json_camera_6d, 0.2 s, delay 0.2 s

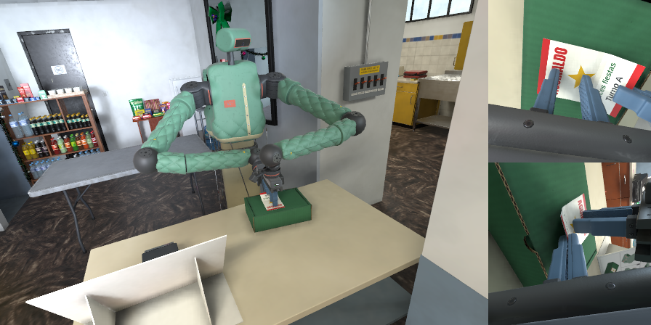R 106 131 1142, 24 77 -60, 2 -62 -79, 0. L 124 162 1083, 10 91 40, -21 -37 91, 27. Base. Camera 676, -10 -91 -39
{"right": {"position": [0.106, 0.131, 1.142], "rotation": [0.971, -0.175, 0.162, 0.020, -0.618, -0.786], "gripper": 0.000}, "left": {"position": [0.124, 0.162, 1.083], "rotation": [-0.973, 0.174, -0.152, -0.208, -0.370, 0.906], "gripper": 0.027}, "base": [0.000, 0.000, 0.000]}

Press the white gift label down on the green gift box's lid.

{"right": {"position": [0.107, 0.129, 1.143], "rotation": [0.971, -0.173, 0.164, 0.026, -0.608, -0.793], "gripper": 0.012}, "left": {"position": [0.125, 0.170, 1.088], "rotation": [-0.973, 0.172, -0.153, -0.208, -0.368, 0.906], "gripper": 0.027}, "base": [0.000, 0.000, 0.000]}
